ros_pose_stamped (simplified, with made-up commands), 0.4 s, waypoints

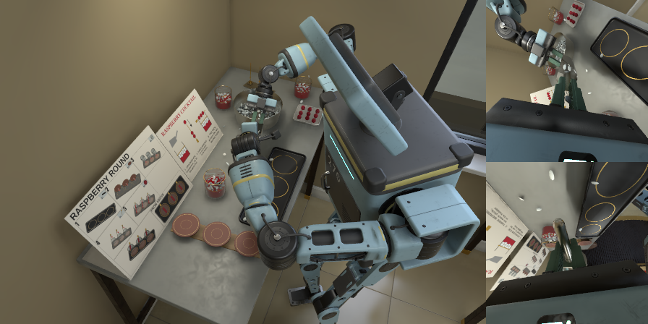R 256 -403 1027, 35 57 -74, -91 41 -11, 15. L 297 -272 1120, -31 -78 -55, 4 56 -83, 9. Base. Camera 529 609 1970, -15 -66 -74, -98 20 1
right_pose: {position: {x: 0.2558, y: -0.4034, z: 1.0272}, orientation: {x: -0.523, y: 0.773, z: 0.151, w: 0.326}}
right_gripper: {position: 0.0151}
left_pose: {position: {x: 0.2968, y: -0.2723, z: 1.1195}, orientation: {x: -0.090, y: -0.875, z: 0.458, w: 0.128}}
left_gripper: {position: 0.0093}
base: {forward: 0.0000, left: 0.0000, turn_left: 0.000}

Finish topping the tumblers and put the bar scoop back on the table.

right_pose: {position: {x: 0.2555, y: -0.4037, z: 1.0276}, orientation: {x: -0.523, y: 0.773, z: 0.152, w: 0.327}}
right_gripper: {position: 0.0000}
left_pose: {position: {x: 0.2948, y: -0.2957, z: 1.1222}, orientation: {x: -0.162, y: -0.889, z: 0.420, w: 0.080}}
left_gripper: {position: 0.0082}
